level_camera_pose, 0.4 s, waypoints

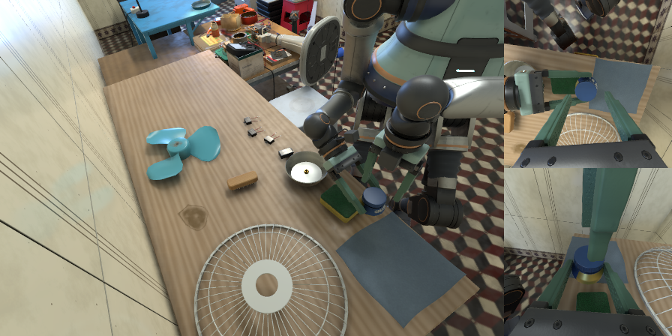R 224 559 350, 48 46 -75, -84 0 -54, 58. L 230 488 344, 0 100 1, 68 1 -73, 64. Camera 647, -9 75 65, 99 11 0
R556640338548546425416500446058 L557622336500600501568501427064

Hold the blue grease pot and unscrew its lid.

R558640337548545425416501446048 L558622336500600501568501427064
